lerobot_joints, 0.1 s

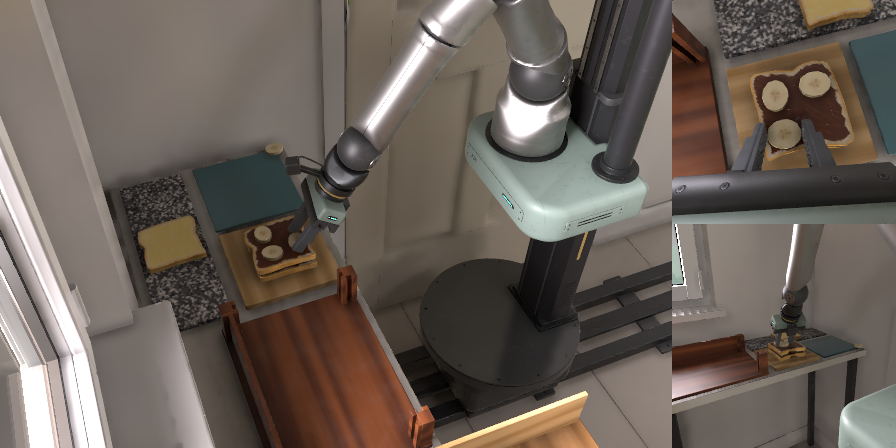R joints -34 32 -25 124 -16 -2 41, 559 70 81, 51 -9 -86, -16 -99 0, 38. Torso joints 476. Base. Camera 840 1005 1118, -25 -65 -72, -93 36 -1
{"j1.pos": -34.1, "j2.pos": 32.2, "j3.pos": -25.5, "j4.pos": 123.8, "j5.pos": -16.4, "j6.pos": -2.1, "j7.pos": 41.4, "grip.pos": 35, "t1.pos": 475.8, "forward.pos": 0.0, "left.pos": 0.0, "turn_left.pos": 0.0}

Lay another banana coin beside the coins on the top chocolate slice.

{"j1.pos": -33.5, "j2.pos": 34.3, "j3.pos": -25.0, "j4.pos": 123.1, "j5.pos": -16.1, "j6.pos": -3.4, "j7.pos": 41.5, "grip.pos": 34, "t1.pos": 475.9, "forward.pos": 0.0, "left.pos": 0.0, "turn_left.pos": 0.0}
